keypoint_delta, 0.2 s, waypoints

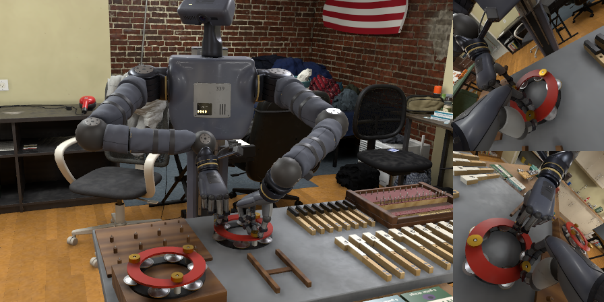R -7 538 1210, 1 100 0, 33 0 -94, 16, tips 14 30 124, 24 62 125, 5 62 125, -10 43 56, -22 42 51. L 94 538 1141, -1 100 -1, 64 0 -77, 17, tips 16 -31 124, 24 -61 125, 6 -63 125, -10 -42 56, -22 -42 51. Base. Camera 584, 1 27 96, 100 -3 0

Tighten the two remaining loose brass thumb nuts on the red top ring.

R500500499512500487487500512t502512497i499494498m500495498r500500500l501499500 L498500500487500510519500495t500487496i499506498m500505498r500500500l500500500 B500500500
